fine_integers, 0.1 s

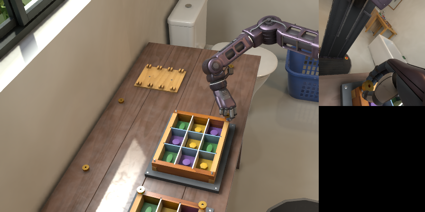R 444 -66 90, -1 1 -100, -70 72 1, 18, tips 13 22 104, 20 54 105, 5 52 106, -8 36 47, -18 35 43. Base. Camera 308 958 1076, 28 -69 -67, -95 -31 -7
44399,-6645,9000,11767,-29071,-159,1836,1273,2200,10438,1975,5354,10498,506,5238,10570,-837,3574,4704,-1827,3538,4255,0,0,0

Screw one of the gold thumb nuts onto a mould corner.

44576,-6573,8317,11762,-29074,-157,337,1369,3537,10101,1882,4728,10301,488,4550,10285,-851,3526,4677,-1771,3464,4328,1,-6,0
